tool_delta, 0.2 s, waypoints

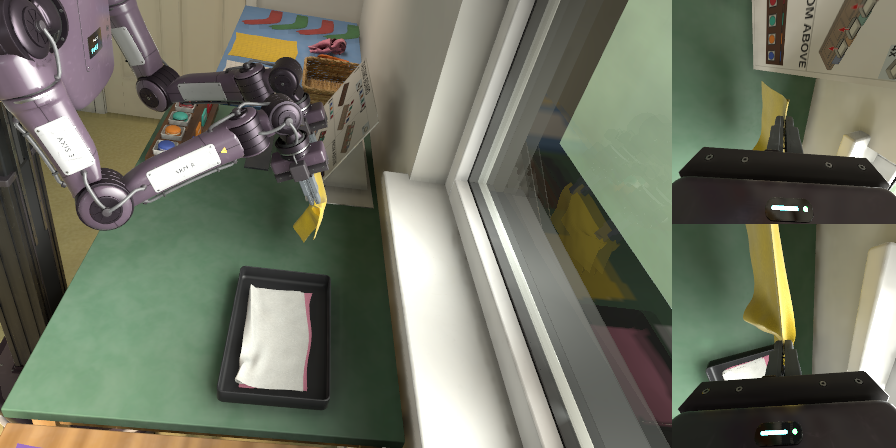R 58 662 931, 43 90 1, 90 -43 2, 2. L 54 661 1110, 43 90 1, 90 -43 2, 2. Base. Camera 846, 10 61 78, 99 -16 0

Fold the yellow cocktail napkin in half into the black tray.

R500501499498500500498 L501501500500500500498 B500500500
